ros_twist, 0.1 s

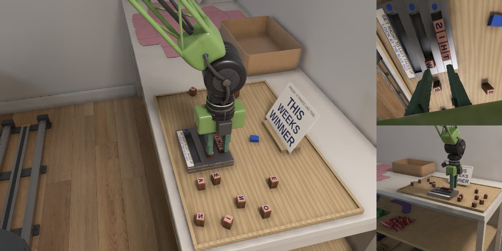R 897 -80 54, 1 0 -100, 100 6 1, 30. Camera 724 -653 651, 13 75 -65, 98 -17 -1

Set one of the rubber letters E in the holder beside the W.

twist: {linear: {x: 0.197, y: -0.181, z: 0.001}, angular: {x: 0.01, y: 0.06, z: -0.09}}
gripper: {position: 0.030}
